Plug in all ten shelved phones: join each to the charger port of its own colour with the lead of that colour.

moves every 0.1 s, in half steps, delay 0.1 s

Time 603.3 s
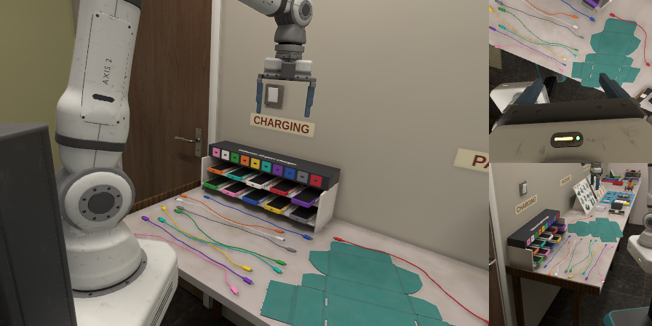C519 R522526435500600500600500497110e450457376

B509508592
R490500510 B504503579
B504504571
B505509553
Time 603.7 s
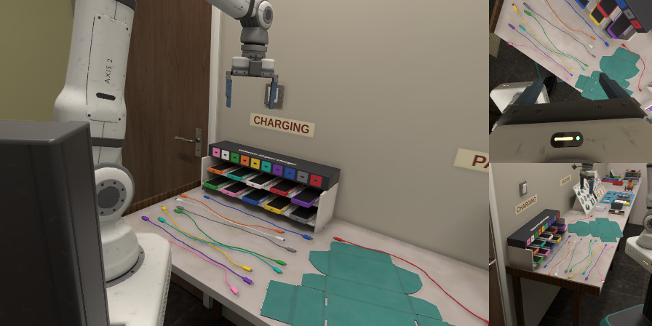C519 R503526454500600501599500517110e444457383

B503508543
R503500497500502500500 B502507533
B501508519
hold
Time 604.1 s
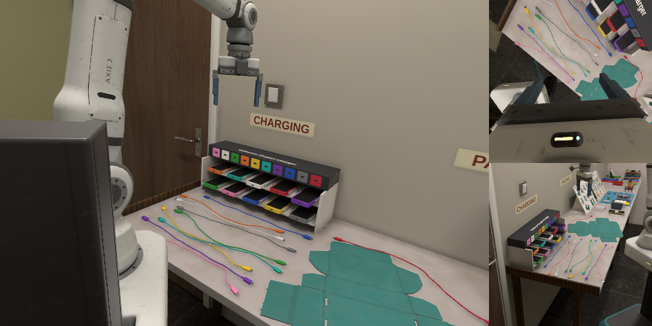C519 R494526460500600500597500524110e442457384

R496498501
hold
hold
R497500500
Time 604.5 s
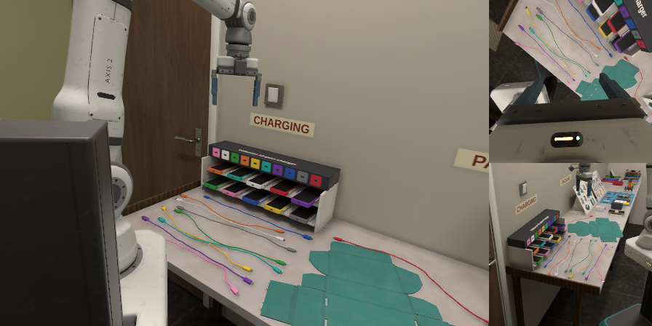C519 R494526461500600500597500525110e442457385

hold
hold
hold
hold
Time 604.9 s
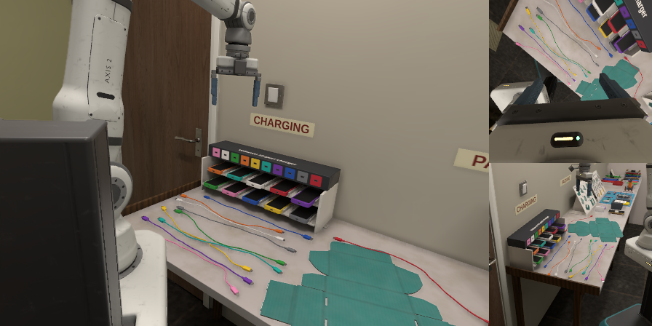C519 R494526461500600500597500525110e442457384

hold
R497484506 B500500500
R493468516
R480468545500496500500
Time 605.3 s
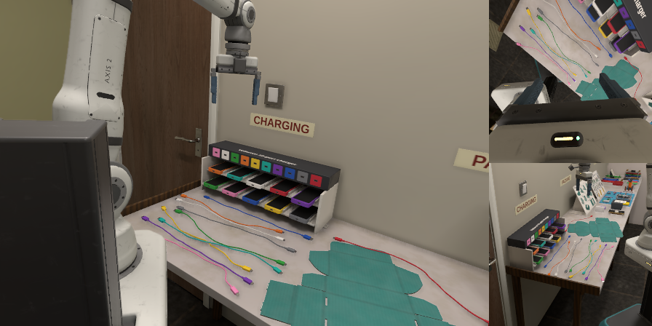C519 R493523462500600500597500525110e442457385

R466480574500492500460
R455498599500490500460
R448512612500486500460
R447524613500484500460
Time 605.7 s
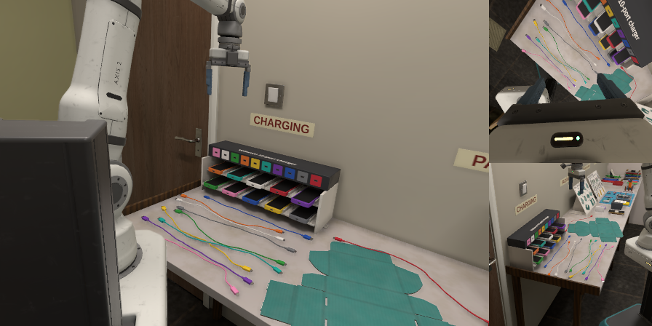C519 R484521481500600500595500532092e445460397

R448532612500482500460
R450546608501482501460
R452562602501480501460
R459580589501478501460
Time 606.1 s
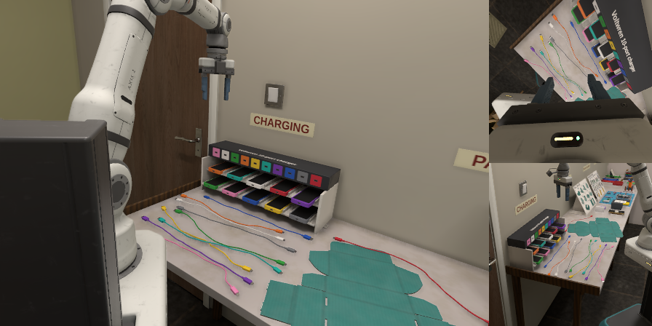C519 R474530503500600500590500544056e446468415

R465594578501478499465
R471604564501478499500
R475612554501478501500
R480618543501478501500
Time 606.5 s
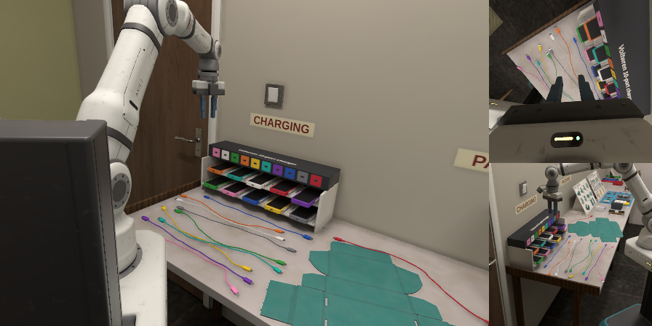C519 R467551518500600500582500558021e446476429

R485622535501478501500
R487624527500478500500
R490626521500478500500
R492626517501480499500
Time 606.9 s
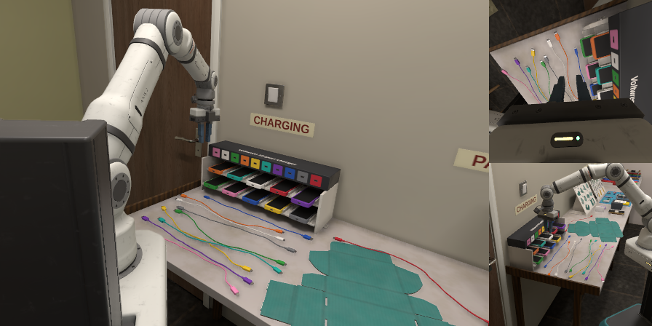C519 R464578524500600499571501570021e447486440

R493626513503482500500
R494626509501482501500
R497626508500484500500
R497620506500488500500
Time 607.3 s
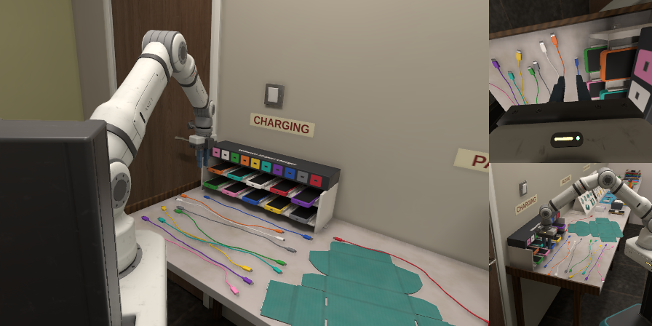C519 R463604527500600500562500578021e448497450

R497610503500490500500
R500586500
R500562500501496499500
R500532500
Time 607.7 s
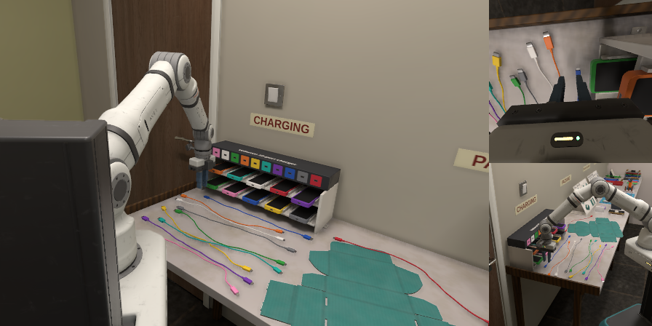C519 R463623527500600500558500581021e449507456

hold
hold
hold
hold
R514506500508502494496
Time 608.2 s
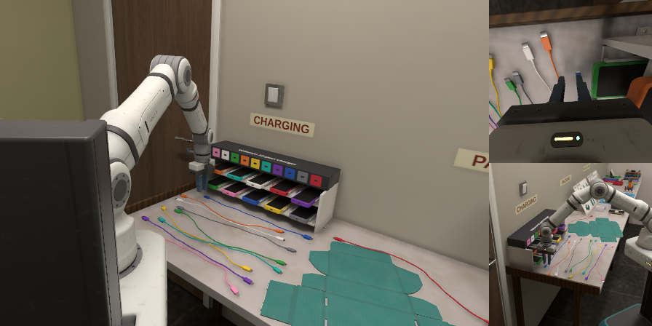C519 R463625527501600500558500582021e449508456

R525512500518502487500
R525520503524502484500
R517524506521502484500
R507522507513502490500
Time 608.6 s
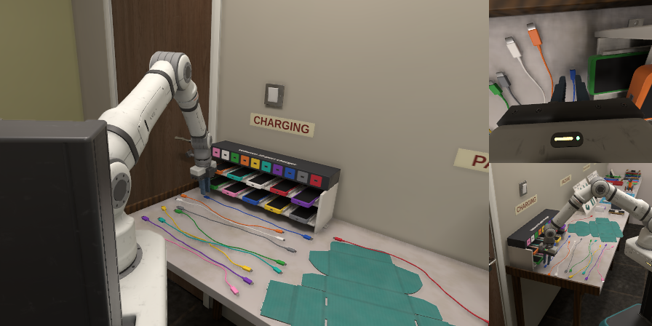C519 R468629528511598514558483579017e449506455

R503514506
R501510501
R503512500
R501514501
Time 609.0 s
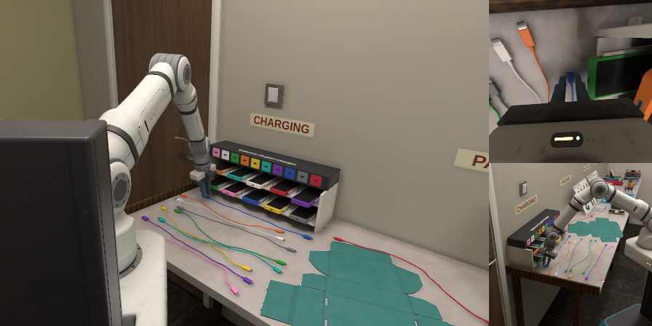C519 R468631528512598516558480579017e449507456

R501512501
R501506501
hold
hold
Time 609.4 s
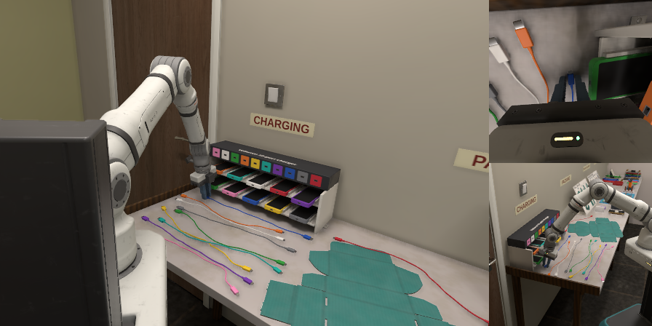C519 R468633529512598516558480579017e449508457

R500504500500500500493
hold
hold
hold
R501502501
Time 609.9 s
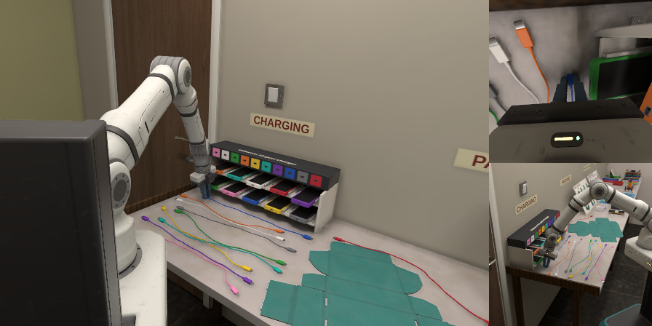C519 R468633529512598516558480579012e449508457

hold
R500504497496500504500
R494506489487500510500
R490506482480500514500
R486508480476500516500
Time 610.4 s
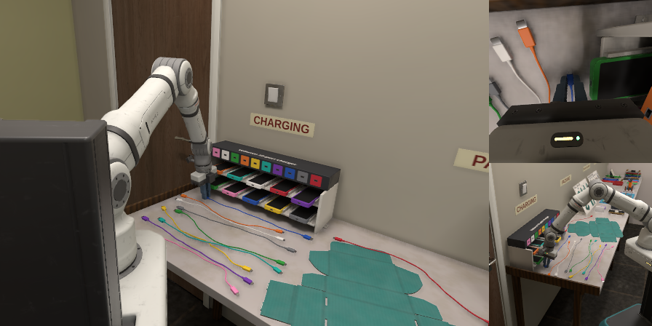C519 R467633527506599509559489580012e450510457

R489510483480500514500
R494510492
R497510494
R499510496499500501494
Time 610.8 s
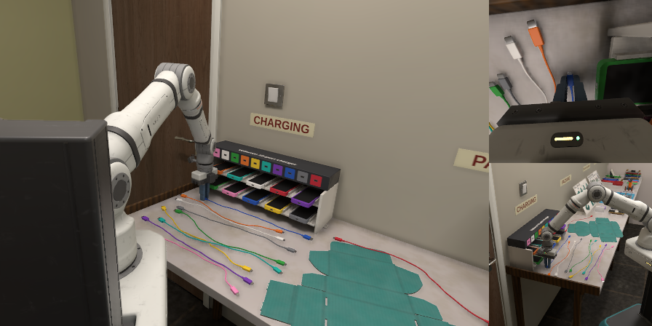C519 R466634526500600501559499581011e451513459

R499510496499500501494
R499510496497500500494
hold
hold
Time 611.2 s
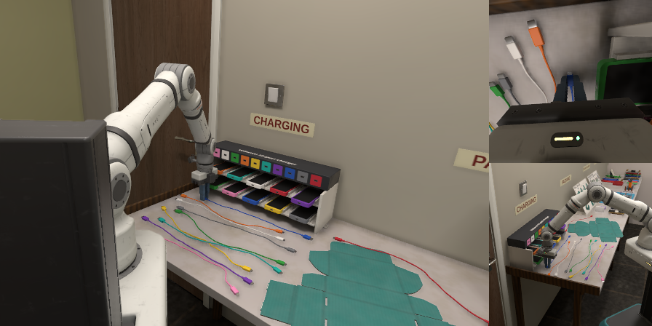C519 R466634526500600500559500581010e451513459

hold
R500490494
R503470492500504500500
R514440480500522500500
R530424462500546500500
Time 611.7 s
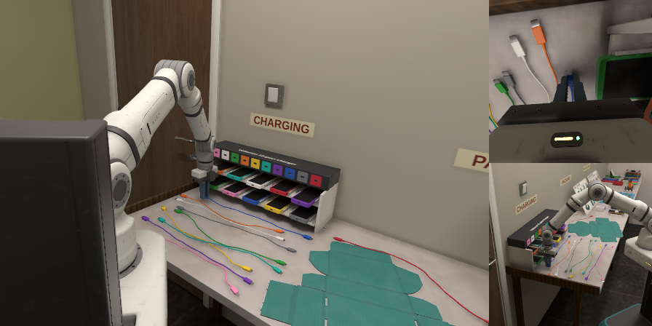C519 R467628523500600500564500577010e451508456

R545434440500568500500
R555456428500580500500
R558476422500584500500
R558484425500586500500
